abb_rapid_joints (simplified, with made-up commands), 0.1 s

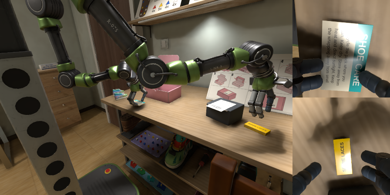R joints 41 27 74 11 -62 149, 553 -637 870, -5 -15 -99, -96 26 0, 54, tips 0 -36 145, 12 35 147, -12 35 146. L joints -52 -2 104 -33 -78 -125, 382 -63 808, 1 0 -100, 100 6 1, 42, tips 0 30 129, 12 -30 130, -12 -30 130. Torso joints 634. Base. Camera -88 -705 1147, 60 72 -36, 74 -66 -9
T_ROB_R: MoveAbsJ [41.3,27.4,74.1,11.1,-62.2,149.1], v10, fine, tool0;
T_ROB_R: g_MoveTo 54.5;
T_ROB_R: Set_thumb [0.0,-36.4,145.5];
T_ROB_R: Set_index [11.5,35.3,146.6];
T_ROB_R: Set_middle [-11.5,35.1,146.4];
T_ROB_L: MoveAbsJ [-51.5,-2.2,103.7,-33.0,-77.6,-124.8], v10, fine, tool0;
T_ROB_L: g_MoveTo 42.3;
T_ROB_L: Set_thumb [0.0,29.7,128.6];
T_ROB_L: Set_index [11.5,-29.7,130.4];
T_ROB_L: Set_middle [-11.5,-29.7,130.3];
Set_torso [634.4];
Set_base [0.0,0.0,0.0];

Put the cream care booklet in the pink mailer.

T_ROB_R: g_MoveTo 54.6;
T_ROB_R: Set_thumb [0.0,-36.6,145.5];
T_ROB_R: Set_index [11.5,35.2,146.7];
T_ROB_R: Set_middle [-11.5,35.5,146.5];
T_ROB_L: MoveAbsJ [-51.5,-2.1,104.8,-32.9,-78.6,-125.5], v80, fine, tool0;
T_ROB_L: g_MoveTo 27.5;
T_ROB_L: Set_thumb [0.0,21.9,125.7];
T_ROB_L: Set_index [11.5,-23.6,128.2];
T_ROB_L: Set_middle [-11.5,-23.6,128.1];
